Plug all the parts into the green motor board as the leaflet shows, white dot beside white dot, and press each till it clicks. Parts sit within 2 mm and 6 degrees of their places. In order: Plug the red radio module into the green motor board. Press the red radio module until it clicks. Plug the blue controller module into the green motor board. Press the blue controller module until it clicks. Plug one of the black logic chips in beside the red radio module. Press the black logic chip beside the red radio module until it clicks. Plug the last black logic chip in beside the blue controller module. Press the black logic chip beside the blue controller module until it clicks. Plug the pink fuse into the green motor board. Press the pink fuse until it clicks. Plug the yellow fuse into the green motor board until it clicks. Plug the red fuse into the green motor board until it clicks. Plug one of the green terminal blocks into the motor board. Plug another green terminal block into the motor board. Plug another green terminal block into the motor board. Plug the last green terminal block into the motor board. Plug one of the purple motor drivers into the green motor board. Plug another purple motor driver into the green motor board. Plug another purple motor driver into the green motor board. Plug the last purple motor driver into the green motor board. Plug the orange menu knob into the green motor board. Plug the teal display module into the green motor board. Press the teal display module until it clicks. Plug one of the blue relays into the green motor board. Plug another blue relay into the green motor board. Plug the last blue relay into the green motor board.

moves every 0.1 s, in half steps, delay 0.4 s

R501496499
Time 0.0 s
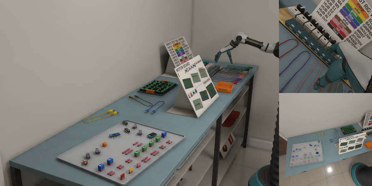C518 R668650896500600500405500531096t515488623i521606624m504606625r487607622l472604602e755616845

hold
Ri501500500r500489501l500498501
Ri502500500m501500500r500458494l502476507
Rm502500500r502437467l506446496
Rm502500500r503449447l507439468
R501496496i501500500r502476456l505461455
Rr501496479l501489465
Rl500501483
Rt500501500i500499500m500499500r500501495
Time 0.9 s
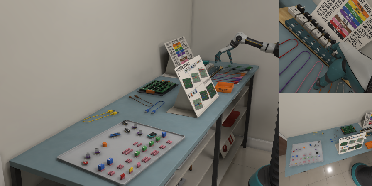C518 R668650896500600500405500531096t515488623i523606624m506606625r489543591l477550598e755616845

R492488485501494501500t500512501i500485501m500488500r500501496l501500497
R476476464504486504500i500485501
R458460443507476507500t500514501i500487500m500488500
R444448425509470511500t500512500i500489500m500488500
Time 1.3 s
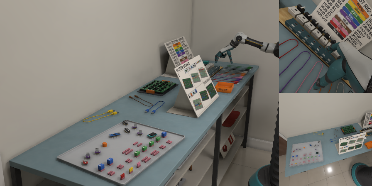C518 R668650896500600500405500531096t515488623i524605624m506606625r490539570l478539562e755616845

R436442415509466511500t500513500i500488500m500488500
R435442411509464511500t500513500i500488500m500488500
R435442411512462511500t500512500i500488500m500488500
R435442411512462511500t500510500i500488500m500488500
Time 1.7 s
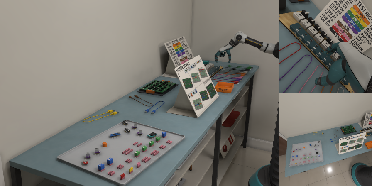C518 R662645889497600503402496521074t515502624i524589625m506593625r490540566l479539560e752617842

R433440410511462512500t500509500i500495500m500488500
R435440411509462511500t500508500i500495500m500495500
R435440411509462511500t500503500m500495500
R435440411509462511500t500504500
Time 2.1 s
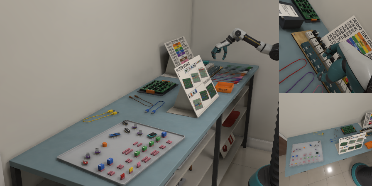C518 R648633871487599509401488493039t515519624i524572626m506575625r490540566l479539560e741619834

R435440411511464512500t500503499i500498499m500496499r500500499l500500499
R436440413511464512500t501510498i499495499m500494498r500500497l500500498
R435440411511462512500t500501500i501500500m501500500r500500499l500500499
R435440411511462512500i500501501m500502501r500500501l500500501
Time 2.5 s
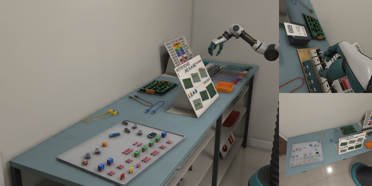C518 R634623855478597511407482468027t515525625i524567626m506567626r490540566l479539560e728616825

R435442411511462512500m500503501l500500501
R435440411509464511500i500501500r500500501
R436442413510464509500t500499500
R435440411511462512500
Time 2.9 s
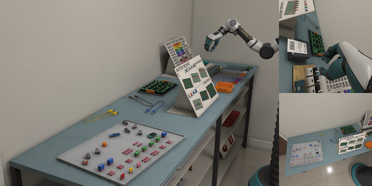C518 R621612838468594511419479445021t515529624i524565625m506565625r490540565l479539559e715610816

R436442415511462512500
R438442417511464512500
R445448426509470511500
R457458437506476508500
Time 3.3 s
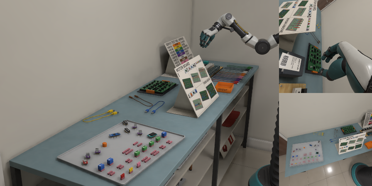C518 R608602822459591508436478426024t515528624i524566625m506566625r490540566l479539560e703599807

R472470459503482506500
hold
R500494494501498501500
hold
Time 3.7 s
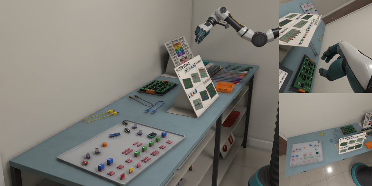C518 R598593810452588505453479414024t515527624i524566625m506566625r490540566l479539560e695586802

hold
hold
B502502501
B505506503
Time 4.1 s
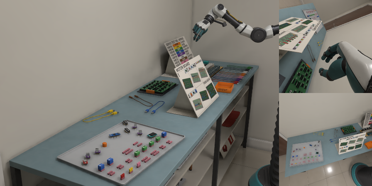C518 R595591806451587503459480411024t515527624i524566625m506566625r490540566l479539560e694583802

B508510505
B511515507
B514519510
B518523512
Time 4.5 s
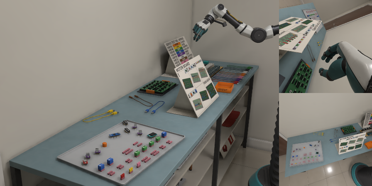C518 R594590805451587503459479411024t515527624i524566625m506566625r490540566l479539560e693583801

B521527514
B523531515
B525534517
B528537519
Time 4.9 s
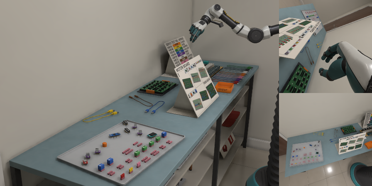C518 R585591795451587502461480410024t515527624i524566625m506566625r490540566l479539560e684583793

B531540521
B534545522
B536548524
B537550525
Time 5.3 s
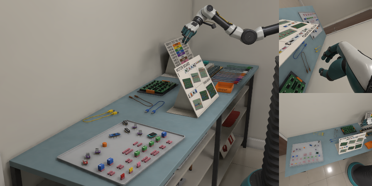C518 R566591773451587499466480408024t515527624i524566625m506566625r490540566l479539560e668583780

B539552526
B541554527
B542556529
B543558529
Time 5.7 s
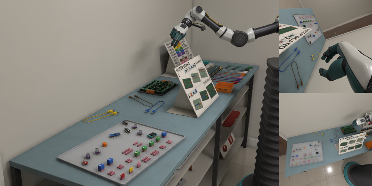C518 R547591749451587496472480406024t515527624i524566625m506566625r490540566l479539560e646583759

B545561530
B545561531
B545562531
B546562531
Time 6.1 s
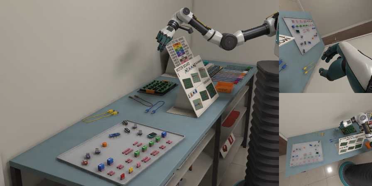C518 R521591710451587491481480404024t515527624i524566625m506566625r490540566l479539560e621583732

B546562531
B547563532
B547564532
B546562531
